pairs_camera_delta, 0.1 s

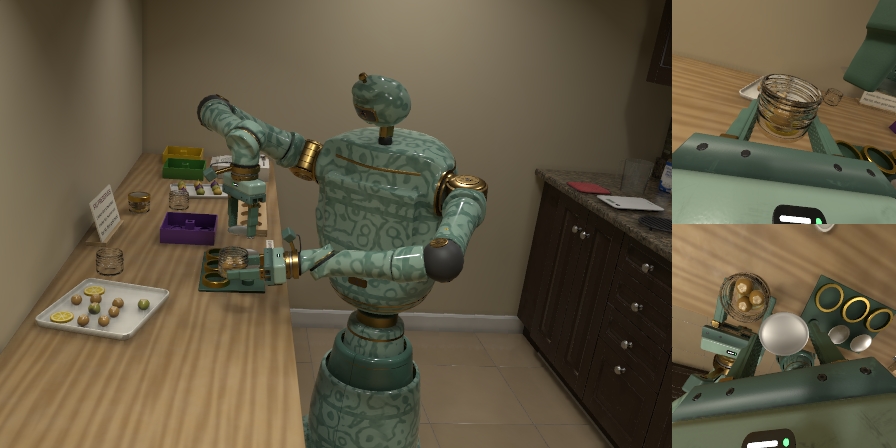R -223 6 1538, -10 94 33, -67 -31 68, 66. L -239 102 1499, -99 6 -10, -11 -34 93, 63. Base. Camera 1596, 10 -94 -32

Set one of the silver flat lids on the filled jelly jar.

R: position x=-4 y=+4 z=-45 rotation rx=-0.2 ry=-0.1 rz=+0.2 grip=-2 | L: position x=+0 y=+0 z=+0 rotation rx=+0.0 ry=+0.0 rz=+0.1 grip=-10 | base forward=+0 left=+0 turn_left=+0.0
